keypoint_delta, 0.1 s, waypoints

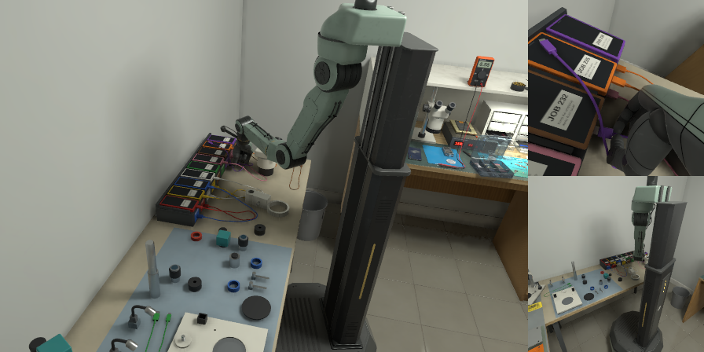R -79 972 1690, -28 93 -24, 33 32 89, 0, tips 21 45 128, 25 64 131, 8 53 80, -13 50 71. Base. Camera 1745, 3 52 86, 100 -6 0

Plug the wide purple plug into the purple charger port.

R498500500499500500499500500t502506498i501495498m500501497r500501497 B500500501
